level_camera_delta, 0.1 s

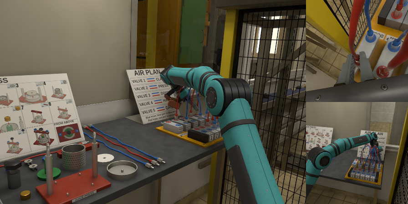R 243 318 1295, 67 74 -6, -15 5 -99, 12. Base. Camera 402, 1 22 97, 100 -4 0

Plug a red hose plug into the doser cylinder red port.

R501513500500500501488 B500500500
